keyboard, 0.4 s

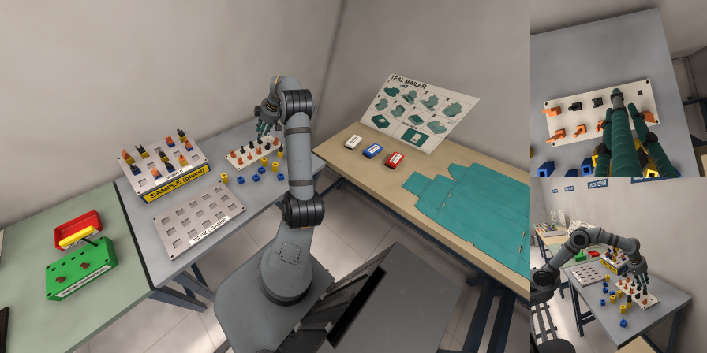R -21 559 794, -27 91 31, 36 -20 91, 37. Base. Camera 653, 0 75 66, 100 0 0

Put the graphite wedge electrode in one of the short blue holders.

> a2 f12 w2 e1
